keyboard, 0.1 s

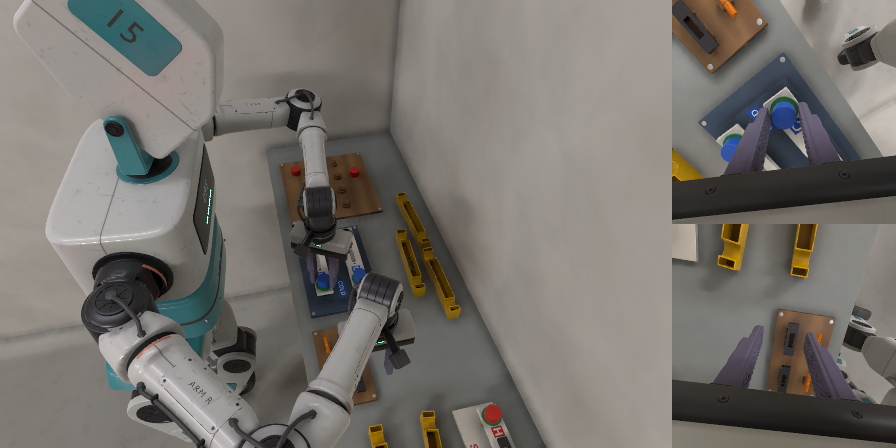R 59 883 434, 0 100 0, -98 0 -22, 53. L -44 931 693, 0 100 0, -96 0 29, 37. Base. Camera 991, -1 73 68, 100 2 0

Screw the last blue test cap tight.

L> w1 x37
